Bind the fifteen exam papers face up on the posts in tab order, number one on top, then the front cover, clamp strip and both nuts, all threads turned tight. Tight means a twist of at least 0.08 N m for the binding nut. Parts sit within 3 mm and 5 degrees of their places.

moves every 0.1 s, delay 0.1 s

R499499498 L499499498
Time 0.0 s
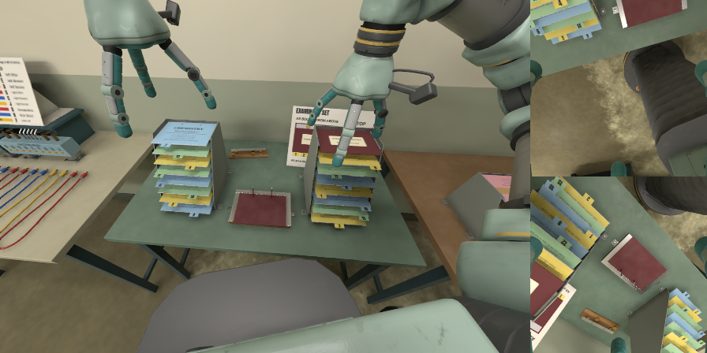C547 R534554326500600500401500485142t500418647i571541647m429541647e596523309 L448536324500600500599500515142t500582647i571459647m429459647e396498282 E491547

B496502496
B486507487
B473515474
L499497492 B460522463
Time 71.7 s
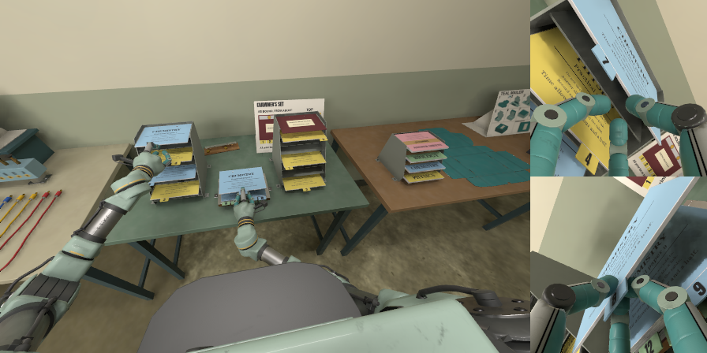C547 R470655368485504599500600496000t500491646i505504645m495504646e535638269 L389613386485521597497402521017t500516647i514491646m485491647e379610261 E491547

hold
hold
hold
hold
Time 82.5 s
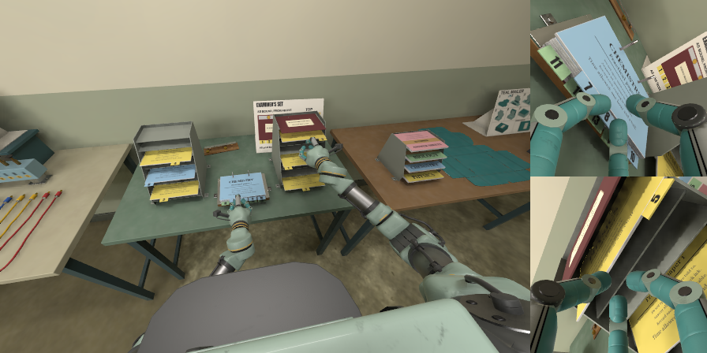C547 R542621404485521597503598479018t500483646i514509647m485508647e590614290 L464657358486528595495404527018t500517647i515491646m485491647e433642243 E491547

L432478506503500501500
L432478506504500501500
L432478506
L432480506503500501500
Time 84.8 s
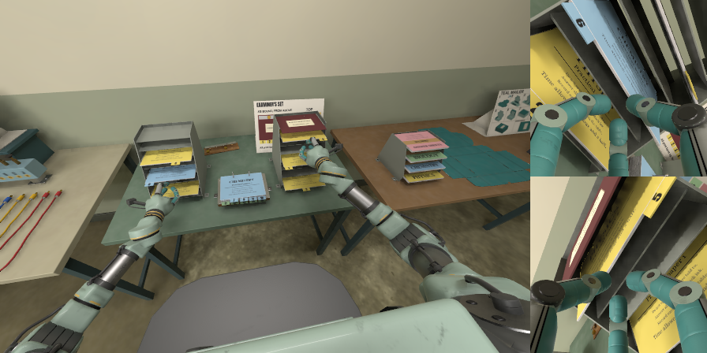C547 R542621404485521597503598479018t500483646i514509647m485508647e591614289 L391646366485521597496402520018t500517647i515491646m485491647e384624241 E491547

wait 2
L499499504
L498499510
L496499520
L496499526
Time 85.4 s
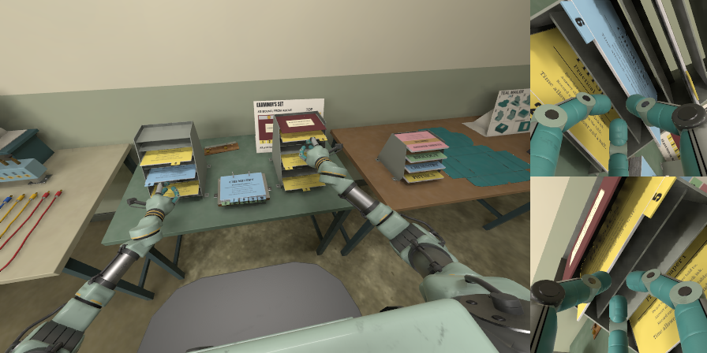C547 R542621404485521597503598479018t500483646i514509647m485508647e591614289 L391647367485521597496402520018t500517647i515491646m485491647e384624242 E491547

L496500526
L496499521
L498499513
L499498506
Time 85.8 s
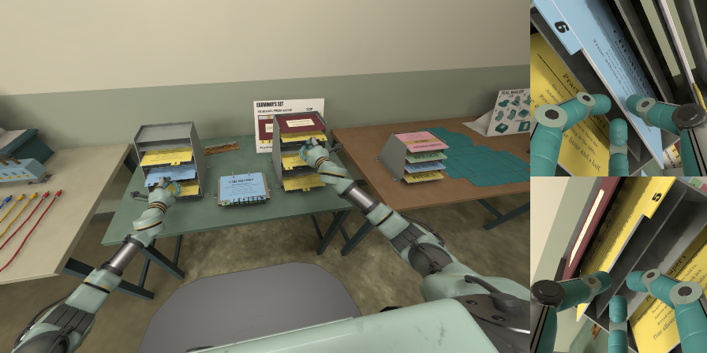C547 R542621404485521597503598479018t500483646i514509647m485508647e591614289 L390647375485521597496402520018t500517647i515491646m485491647e386623249 E491547

hold
Lt500495500i497502500m504503500
Li496502500m505503500
Lt500494500i496503500
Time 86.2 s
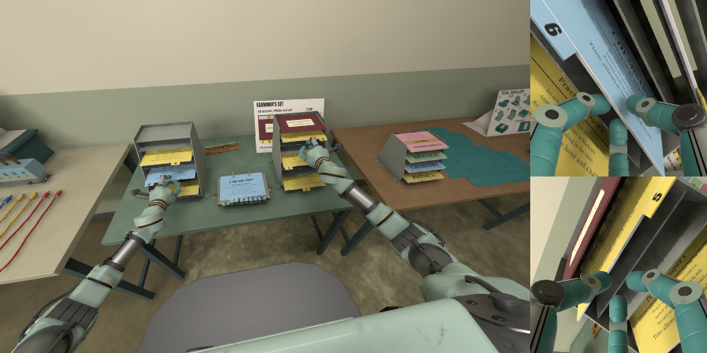C547 R542621404485521597503598479018t500483646i514509647m485508647e591614289 L389647377486521597496402520018t500517647i515491646m485491647e387622251 E491547

Lt500494500i496503500m505503500
Lt500499500i496503500m505503500
Li495503500m505503499
Li494503499m506504499
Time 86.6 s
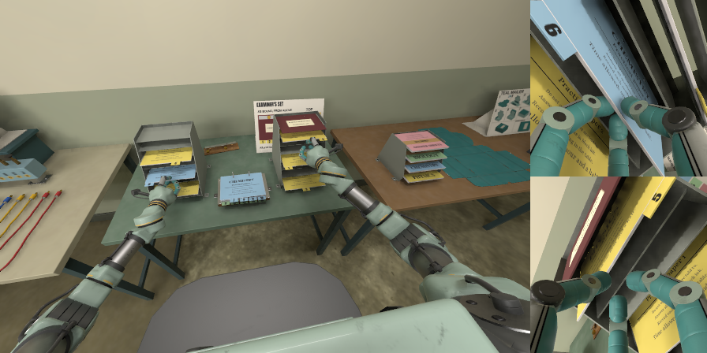C547 R542621404485521597503598479018t500483646i514509647m485508647e591614289 L389647377485521597496402520007t500511648i510494647m491494648e386622251 E491547

Li494504499e496495505
Lt500486493i485509490m516510490e491490507
Lt500474484i473516476m528517475e487486509
Lt500467476i465520462m536521461e486484510
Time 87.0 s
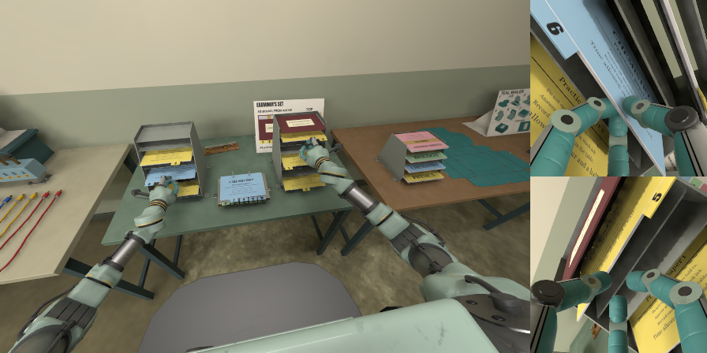C547 R542621404485521597503598479018t500483646i514509647m485508647e591614289 L389647377485521597496402520002t500512647i507496648m494496648e385621251 E491547

Le485482511
Li466520464e486483510
L500498495502500501500
L502498491505500501500
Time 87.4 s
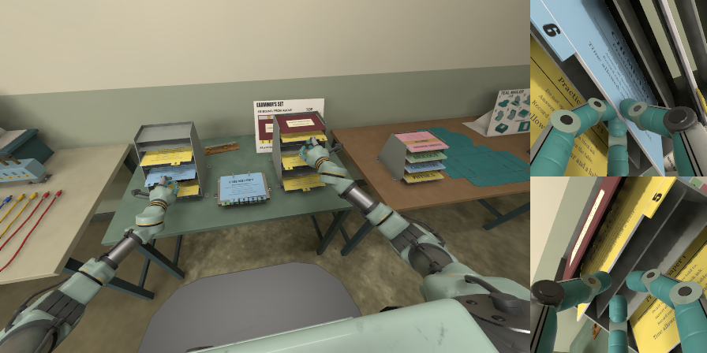C547 R542621404485521597503598479018t500483646i514509647m485508647e591614289 L389647377485520597496402520000t500509646i505496646m496496646e381616254 E491547

L503497483511500502500e510516483
L505496475515500502500
L506495463516500503500
L508495454514500503500
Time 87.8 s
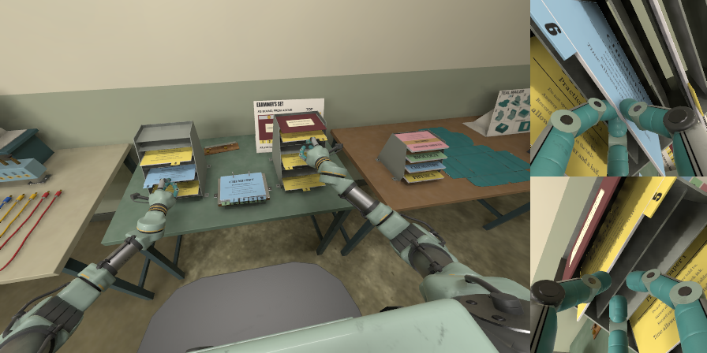C547 R542621404485521597503598479018t500483646i514509647m485508647e591614289 L390646373485512598498401512000t500509646i505496646m496496646e382619249 E491547

L509495444510500502500t500469478i466520465m534521463
L511495438
L515495437
L520496442
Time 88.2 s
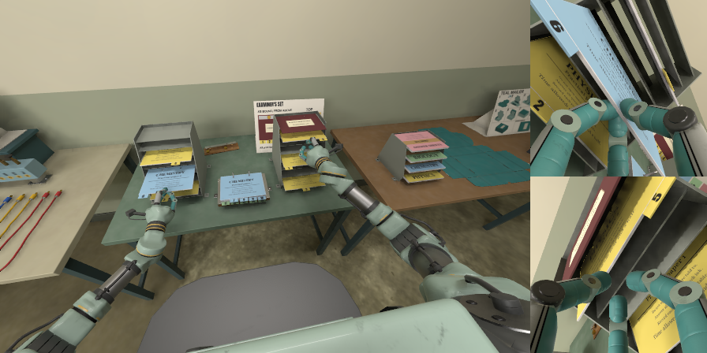C547 R542621404485521597503598479018t500483646i514509647m485508647e591614289 L392645358485500599500400500000t500510646i505497646m496497646e382624235 E491547

L532497457
L543497474
L556498491
L564498502
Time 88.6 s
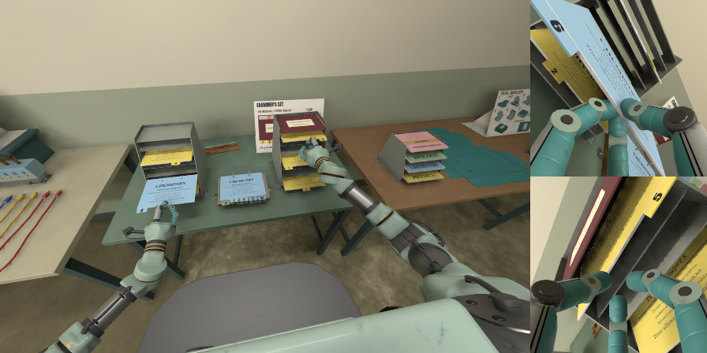C547 R542621404485521597503598479018t500483646i514509647m485508647e591614290 L401645343485499599500400499000t500510646i505497646m496497646e382625223 E491547

L569498508
L571498510501500500500
L571499510
L571499510e550521523
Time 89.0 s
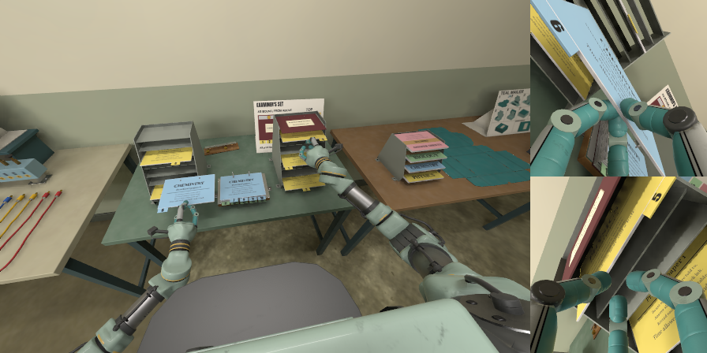C547 R542621404485521597503598479018t500483646i514509647m485508647e591614290 L421645344485499599500400499000t500510646i505497646m496497646e395633225 E491547

L570499511
L569500512
L567504516499501500500
L564509520498501500500
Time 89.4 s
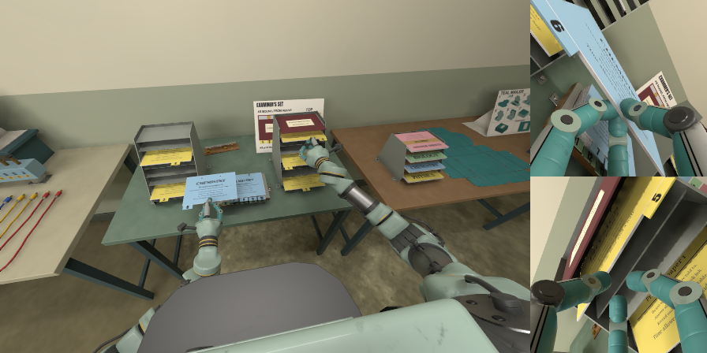C547 R542621404485521597503598479018t500483646i514509647m485508647e591614290 L440645347485498599500400498000t500510646i505497646m496497646e411640232 E491547

L559514524497500499500
L553516526496500499500e546500536
L542515523e536497533
L530511517
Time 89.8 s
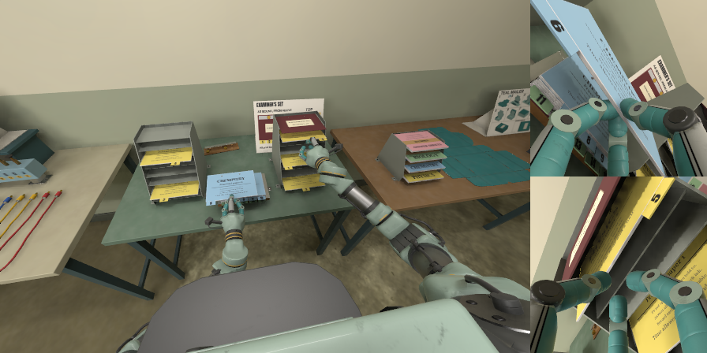C547 R542621404485521597503598479018t500483646i514509647m485508647e591614289 L460648353485500599500400500000t500510646i505497646m496497646e428642241 E491547

L517507510
L508503504499501500500
hold
L500498499
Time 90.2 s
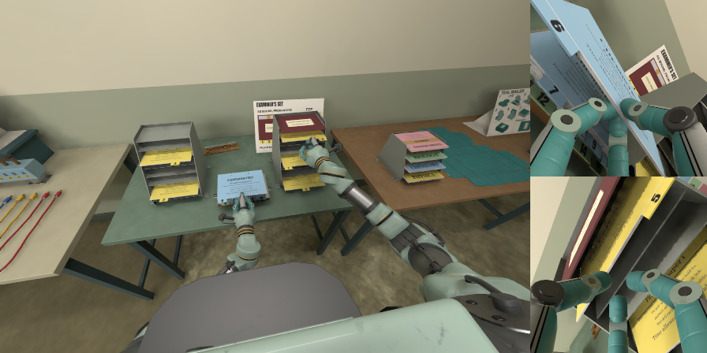C547 R542621404485521597503598479018t500483646i514509647m485508647e590614289 L470652359485503599499400503000t500510646i505497646m496497646e434641247 E491547

hold
hold
hold
hold
hold
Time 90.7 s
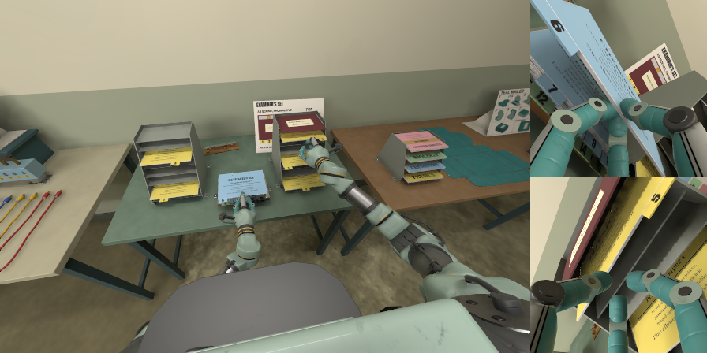C547 R542621404485521597503598479018t500483646i514509647m485508647e590614289 L470652359485504599500400504000t500510646i505497646m496497646e434641247 E491547

L498499498
hold
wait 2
L498499503
L497500509500499499500
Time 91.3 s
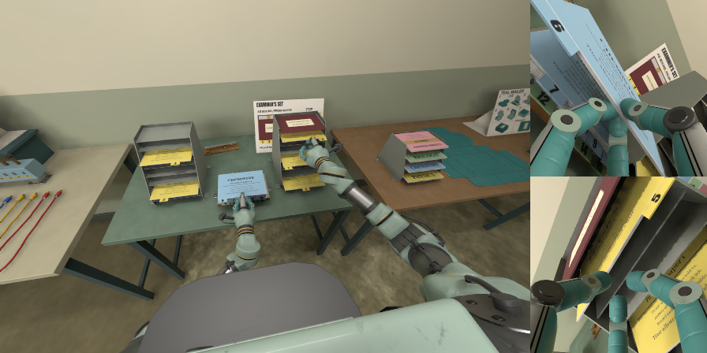C547 R542621404485521597503598479018t500483646i514509647m485508647e590614289 L470652359485504599500400504000t500510646i505497646m496497646e434641247 E491547

L496501517499499499500
L496503523499500498500
L496504522
L496505518499501499500
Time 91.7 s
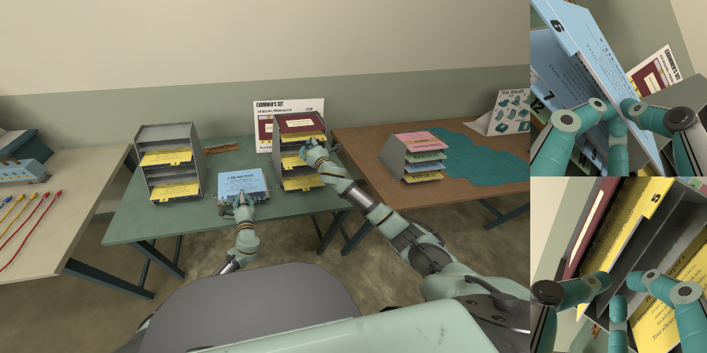C547 R542621404485521597503598479018t500483646i514509647m485508647e590614289 L469653363485504599499400504000t500510646i505497646m496497646e435640250 E491547

L497506511
L498507506
L499505502
L499504500
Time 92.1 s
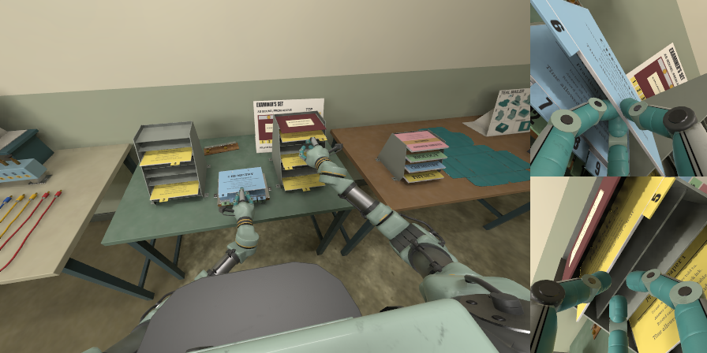C547 R542621404485521597503598479018t500483646i514509647m485508647e591614289 L469656368486506599498400505000t500510646i505497646m496497646e435638254 E491547

hold
hold
hold
hold
R498498504 L499500499497499499500
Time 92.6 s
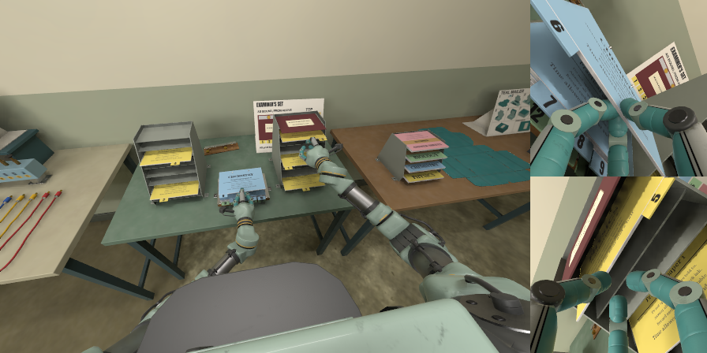C547 R542621404485521597503598479018t500483646i514509647m485508647e591614289 L469657368486506599498400505000t500510646i505497646m496497646e436638255 E491547

R497499510 L499501499493499499500
R495499520 L499503499487499498500
R494499527 L499504499483500497500
R494499527 L499504499483500497500
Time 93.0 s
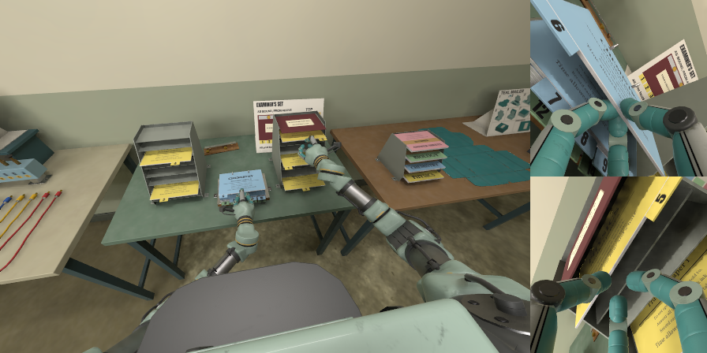C547 R541621408485521597503598479018t500483646i514509647m485508647e589613291 L468658368485514598497401514000t500510646i505497646m496497646e436638255 E491547

R495499522 L500503499486501497500
R496499513 L500501499491501498500
hold
L499499499498500500500
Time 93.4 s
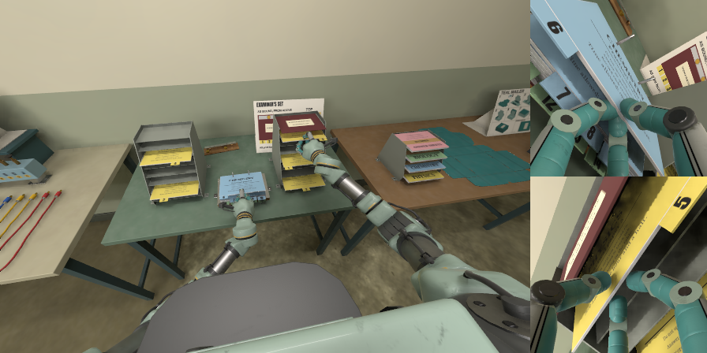C547 R540622415485521597503598479018t500483646i514509647m485508647e585611297 L469660368486528595494404527000t500510646i505497646m496497646e437638254 E491547

Rt500504500i497498500m504498500 Lt500476484i473516475m528517474
Rt500505500i496497500m505498500 L499499499t500491495i489506493m511507493
Ri496497500m505498500 Lt500501500i501500500m499500500
Rt500505500i495497500m505497500 Lt500502500i501499500m498499500
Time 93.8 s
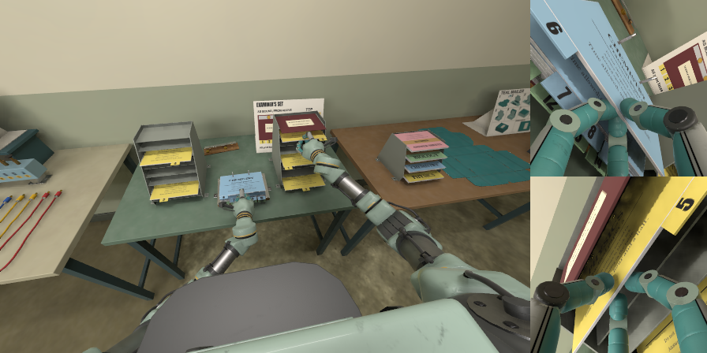C547 R540621416485521597503598479013t500486646i513508647m487507647e584611297 L469660368486530594494404529000t500510646i506496646m495496646e436638255 E491547

Rt500499500i495497500m505497500 Lt500503500i502499500m498499500
Rt500499500i495497500m505497500 Lm499500499
Ri495496499m506496499 Li501500499
Rt500508496i492495494m508495494
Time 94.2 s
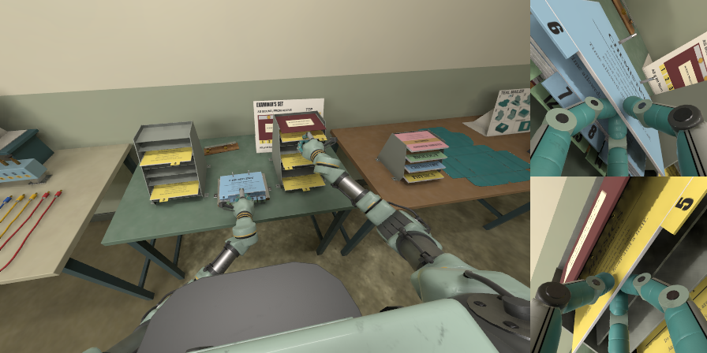C547 R540621416485521597503598479005t500487647i508505647m492505648e584611297 L469660368486530594494405529005t500514647i508494647m493494647e437638255 E491547

Rt500521489i478487482m522487482 Lt500498500
Rt500530480i467481467m532481467
Rt500531479i466480465m534480465 L500498498m499500500
R500498495503500500500 L500498494
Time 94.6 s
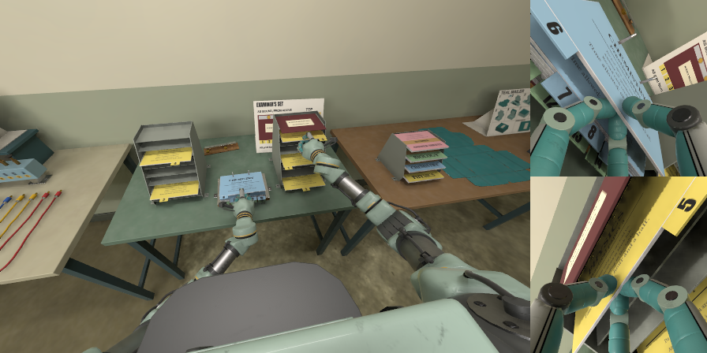C547 R540621415485521597503598479000t500490646i505504646m495504646e584611297 L469660368486530594494405529005t500513647i508494646m493494646e437638255 E491547

R500497491506500501500e495513490 L501498489t500502499i504498500m495498499
R501497483511500502500e492525478 L502497480t500504500i507497501m492497500
R502495475515500502500e489533468 L502496472t500504500i507497501m492497500
R505495464516500502500e491537459 L496490470i504499501m496499501
